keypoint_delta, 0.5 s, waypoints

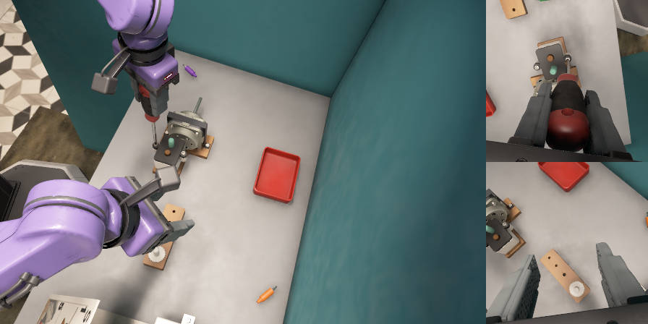R -38 560 197, 45 81 37, 64 0 -77, 60. L -89 559 399, -1 100 -1, -75 0 66, 33. Camera 788, 12 88 45, 99 -13 0

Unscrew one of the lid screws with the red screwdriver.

R500500500 L499496498532500486471500518
